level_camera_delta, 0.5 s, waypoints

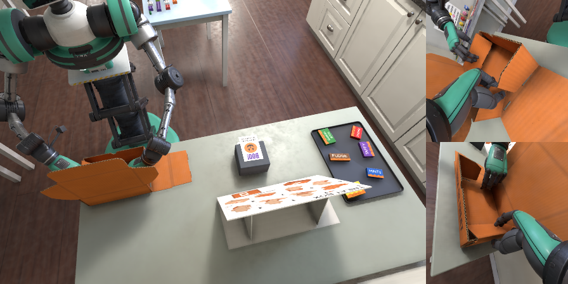R -538 870 366, 4 99 -10, 90 -8 -43, 37, tips 13 35 123, 23 83 125, 8 92 125, -10 41 64, -21 40 57. L -316 898 374, -1 95 -31, 100 0 -3, 0, tips 26 -44 122, 23 -55 125, 6 -44 120, -10 -43 55, -22 -42 51. Base. Camera 927, -3 86 52, 100 4 0

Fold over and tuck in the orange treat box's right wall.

R497508499502502501484t503509498i500498501m498489500r500499499l500500499 L507508506501491503500t495469482i496521490m498509494r500500500l501501501 B500500500
